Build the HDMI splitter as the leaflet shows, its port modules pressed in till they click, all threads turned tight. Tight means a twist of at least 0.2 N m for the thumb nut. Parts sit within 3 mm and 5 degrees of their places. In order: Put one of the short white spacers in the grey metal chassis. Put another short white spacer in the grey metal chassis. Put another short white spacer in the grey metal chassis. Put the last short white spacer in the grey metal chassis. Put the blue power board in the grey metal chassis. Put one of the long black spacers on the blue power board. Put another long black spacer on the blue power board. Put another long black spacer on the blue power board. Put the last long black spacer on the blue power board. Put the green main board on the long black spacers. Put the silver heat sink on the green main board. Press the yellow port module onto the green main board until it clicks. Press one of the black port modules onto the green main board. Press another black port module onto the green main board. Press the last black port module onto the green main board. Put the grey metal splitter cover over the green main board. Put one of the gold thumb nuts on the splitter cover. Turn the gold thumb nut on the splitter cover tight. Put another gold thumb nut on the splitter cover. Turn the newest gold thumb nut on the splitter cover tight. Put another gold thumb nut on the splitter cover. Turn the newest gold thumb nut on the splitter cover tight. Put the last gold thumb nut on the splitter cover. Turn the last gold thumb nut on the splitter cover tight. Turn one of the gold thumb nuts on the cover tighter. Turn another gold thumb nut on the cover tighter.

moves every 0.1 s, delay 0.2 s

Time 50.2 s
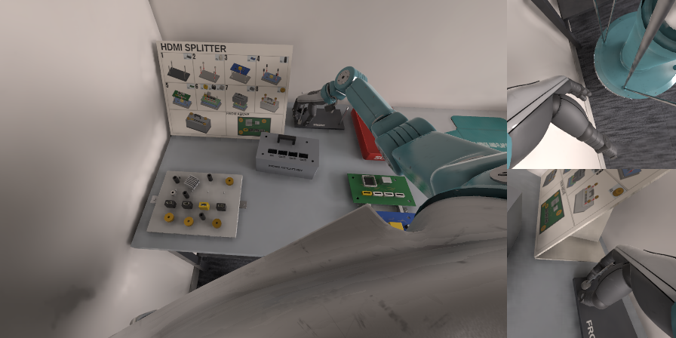C557 R547635394490599490428500569014t515525624i515566626m506543572e580577315 L451705190531570436528429435096t515512623i521394624m504394625e454595165 E474557

R500463499t500501500
R500461498
R497464491
R488473475
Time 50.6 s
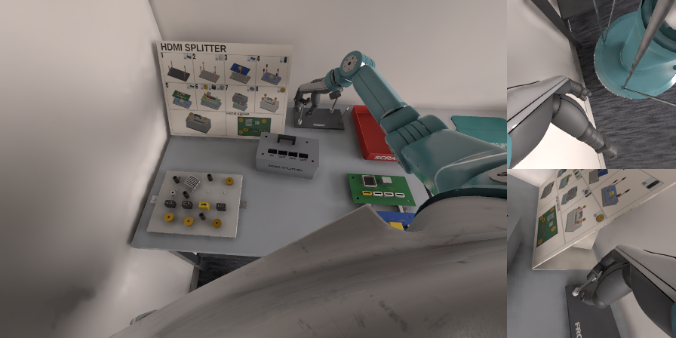C557 R547622394490599490428500569013t515527624i515566625m506544574e585575315 L451705190531570436528429435096t515512623i521394624m504394625e454595165 E474557

R479484461500499501500
R469491457
R461495459499499500500
R457497461499498500500
